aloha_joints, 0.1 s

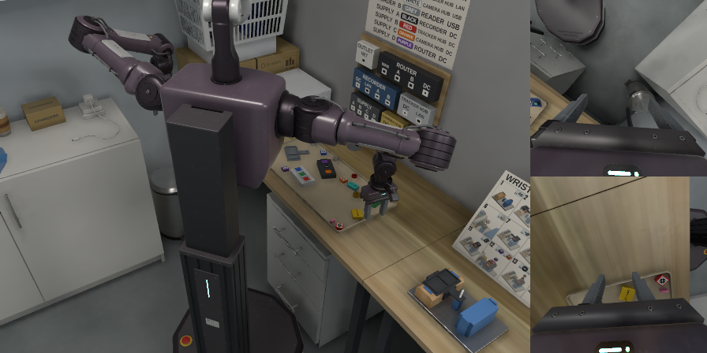R joints 88 98 -123 118 -57 -16 66, 270 -419 826, 1 0 -100, -64 77 -1, 48. L joints -30 116 11 108 -63 15 121, 411 422 975, 0 0 -100, 0 100 0, 110. Torso joints 768. Base. Camera -907 -447 1864, 74 27 -62, 33 -94 -1
[-0.516, 2.021, 0.198, 1.893, -1.106, 0.258, 2.115, 1.00, 1.531, 1.712, -2.149, 2.067, -1.002, -0.278, 1.145, 0.44, 0.768, 0.000, 0.000, 0.000]

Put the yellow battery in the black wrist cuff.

[-0.516, 2.021, 0.198, 1.892, -1.106, 0.258, 2.115, 1.00, 1.529, 1.611, -2.154, 2.064, -0.999, -0.284, 1.398, 0.44, 0.768, 0.000, 0.000, 0.000]
